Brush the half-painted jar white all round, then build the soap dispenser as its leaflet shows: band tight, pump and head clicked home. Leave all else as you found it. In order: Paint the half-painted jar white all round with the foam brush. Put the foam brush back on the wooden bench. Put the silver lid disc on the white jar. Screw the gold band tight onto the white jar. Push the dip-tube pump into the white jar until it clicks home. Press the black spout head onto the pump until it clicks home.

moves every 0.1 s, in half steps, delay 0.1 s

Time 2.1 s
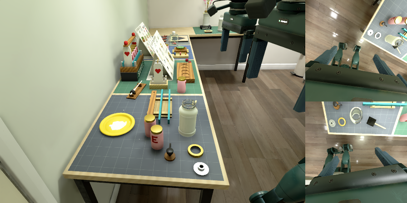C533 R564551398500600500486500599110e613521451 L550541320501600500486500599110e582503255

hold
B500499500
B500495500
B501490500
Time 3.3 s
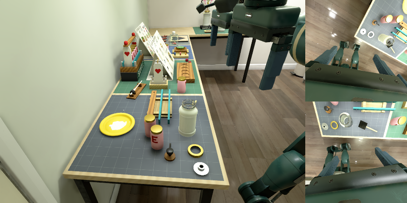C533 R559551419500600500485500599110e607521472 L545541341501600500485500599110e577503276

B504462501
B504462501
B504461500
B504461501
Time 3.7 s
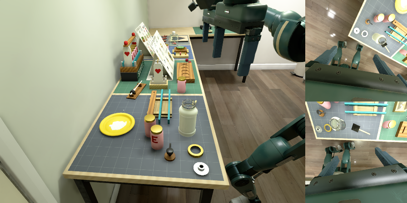C533 R554551436500600500485500599110e603521487 L540541358501600500485500599110e573503291

B504463501
B504465501
B503468500
B503471500
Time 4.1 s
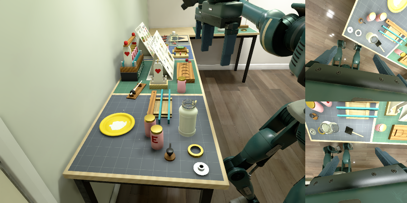C533 R551551448500600500485500599110e599521502 L537541370501600500485500599110e570503306

B502474500
B502478501
B502482501
B502487500
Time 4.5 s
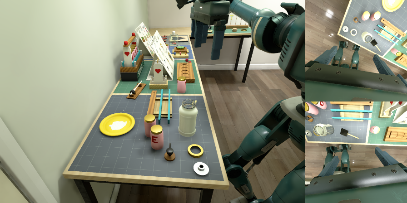C533 R548551458500600500485500599110e597521511 L535541380501600500485500599110e568503315

B501491500
hold
B501496500
B504491500
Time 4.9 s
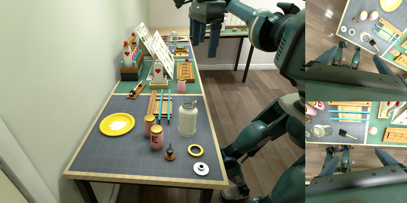C533 R548551460500600500485499599110e596521514 L534541382500600500485500599110e567503317

B508483500
B511476500
B512470500
B514467501
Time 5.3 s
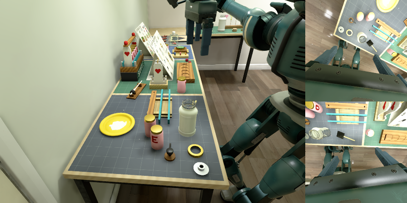C533 R541551470500600500485500599110e591521522 L528541392501600500485500599110e562503326

B515465501
B515466500
B513468500
B511473500
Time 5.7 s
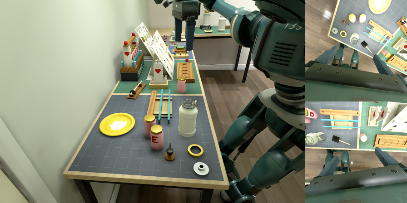C533 R534551482500600500485500599110e582521535 L520541404501600500485500599110e554503339

B509479501
B507485500
B504492500
hold
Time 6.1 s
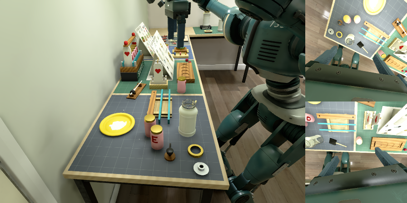C533 R530551488500600500485500599110e578521542 L516541410501600500485500599110e550503345

hold
hold
hold
hold
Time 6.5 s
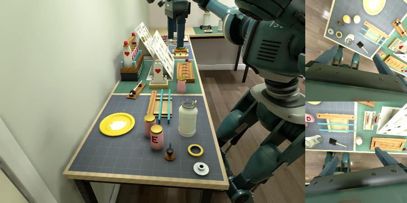C533 R530551488500600500485500599110e578521541 L517541410501600500485500599110e550503345

R503512493500504500460 L503510498500496500470
R506526484500512500460e491516501 L507522495500490500500
R510550469500522500460e486522500 L511542492500480500500
R513570456500530500460 L516558489500470500500
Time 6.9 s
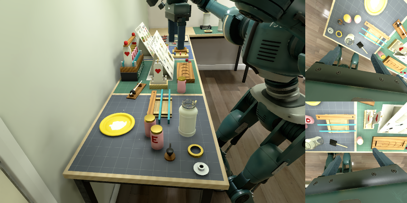C533 R532559483500600500496500600082e577523541 L518547409500600500474500597081e549504343

R517582447500534500460 L520570486500466500500
R520588445500536500460 L521572485500464500500
R520592445500538500465e468500488 L522576487500462500500
R517590444498538501500e457506484 L522576487500462500500
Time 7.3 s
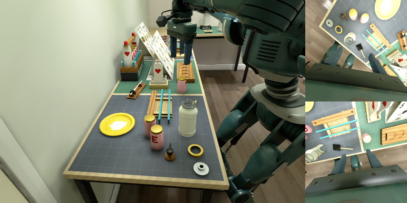C533 R535575473500600501518499598051e571523540 L522560406500600500453500588080e549509337

R517590444498538501500 L522576487500462500500
R517590444498538501500 L521574488502462499500
R517592444500538500500 L520576486502462499500
R517590444500538500500e422516452 L521574485500464500500e498518487
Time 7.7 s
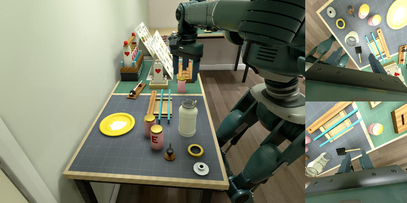C533 R539597460500600501547499588034e558523533 L527579403500600500428500570080e548514332

R515588445498536501500e425526448 L521572485500466500500e499514491
R514580451498534501500 L519564489500468500500e497518492
R509558464498526501500 L514548492500474500500
R506538477498518501500 L508532494500484500500
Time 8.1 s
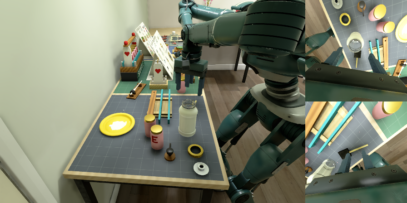C533 R542611451500600500565500576034e544527522 L531591401500600500415500553080e547518331

R503518491 L503514498
L503504500500498500500
R500498500
hold
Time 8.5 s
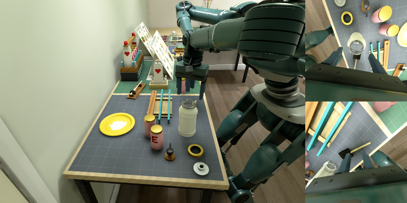C533 R543613450500600500566500575034e543529521 L531592401500600500414500551080e547518330

hold
hold
L498516501500500500487
L497534502
L497548502
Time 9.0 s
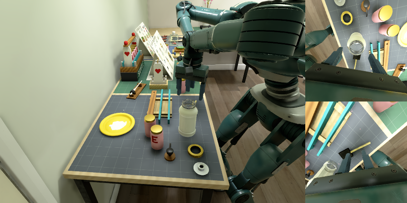C533 R543613450500600500566500575034e543529521 L531595401500600500414500552070e546520331

L497552500
L499540498
L500524500
hold
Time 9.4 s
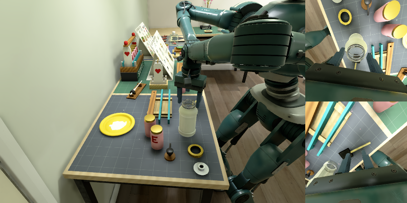C533 R543612450500600500566500575034e543529521 L530603401500600500414500552067e545525332

L500502500
hold
L500500500500502500460
L500500500500502500460
L500500500500500500460
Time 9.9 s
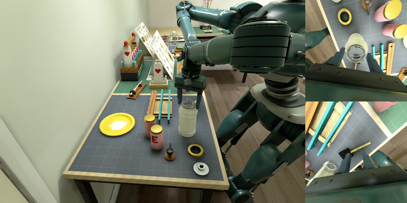C533 R543613450500600500566500575034e543529521 L530604401500600500415500552057e545525332

L500500500500500500460
L500500500500500500490
L500500500500500500490
L500500500502500499490
hold
